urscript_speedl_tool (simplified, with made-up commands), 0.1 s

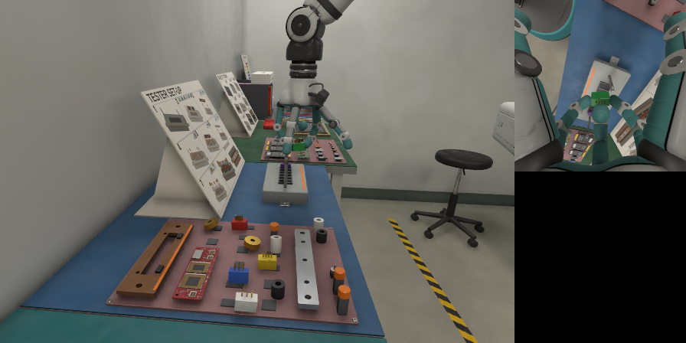R 101 183 742, 0 100 0, -79 0 61, 92, tips 0 -119 127, 110 -36 130, 13 18 147, 13 -17 93, -21 -7 146. Camera 322, 1 32 95, 100 -2 0

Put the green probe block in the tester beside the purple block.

speedl(in_tool([-0.149, 0.210, -0.039, -0.03, 0.01, 0.95]), a=5)
rq_move(110)
set_thumb([0.000, 0.000, 0.000])
set_index([0.000, 0.000, 0.000])
set_middle([0.000, 0.000, 0.000])
set_ring([0.000, 0.000, 0.000])
set_little([0.000, 0.000, 0.000])
